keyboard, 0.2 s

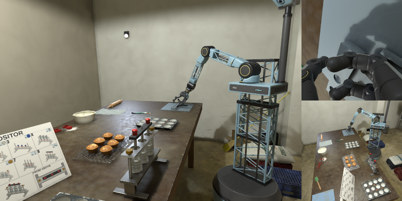R 319 531 2329, -57 82 -2, 82 57 2, 53, tips 0 -65 176, 30 -25 119, 0 11 178, -30 -25 120. Base. Camera 566, -1 20 98, 100 3 0

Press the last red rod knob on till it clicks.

> a9 x1
